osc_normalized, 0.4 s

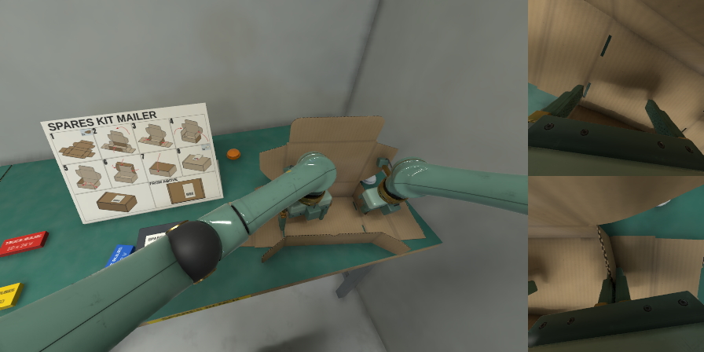R 524 -312 828, 26 7 -96, 27 -96 0, 2. L 478 -108 835, 3 1 -100, 29 -96 0, 110. Base. Head 0 47. Camera 144 0 1380, 68 0 -73, 0 -100 0

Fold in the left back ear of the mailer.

[0.000, 0.000, 0.000, 0.000, 0.000, 0.000, 1.00, -0.203, 0.063, -0.080, -0.002, 0.049, -0.377, -0.09, 0.000, 0.000, 0.000, 0.000, 0.000]
